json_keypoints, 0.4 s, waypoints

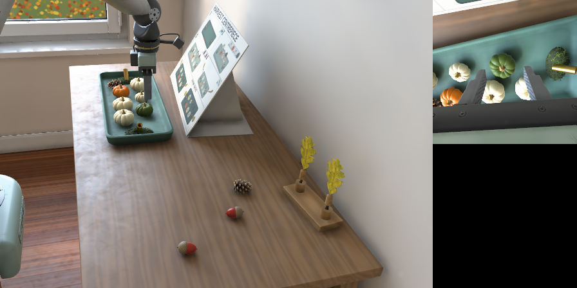R 395 -435 91, 0 0 -100, -99 16 0, 55. Camera -767 -252 635, 81 -28 -52, -29 -96 6
{"arm": {"points": [394.2, -435.0, 211.4, 431.7, -441.2, 91.5, 357.7, -428.9, 91.2]}}

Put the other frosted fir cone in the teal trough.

{"arm": {"points": [260.4, -487.7, 211.7, 296.6, -497.8, 91.7, 224.2, -477.7, 91.7]}}
